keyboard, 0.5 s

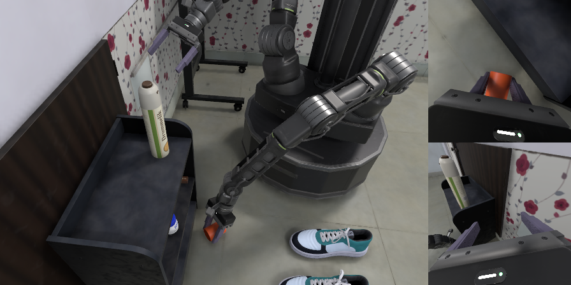R -162 467 854, -59 50 -63, -79 -23 56, 110. L -12 1002 510, -29 94 -19, -55 0 83, 51. Camera 1027, 0 71 71, 100 0 0

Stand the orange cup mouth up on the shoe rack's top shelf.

L> a2 r84 s8 k1 e3 j7 x5
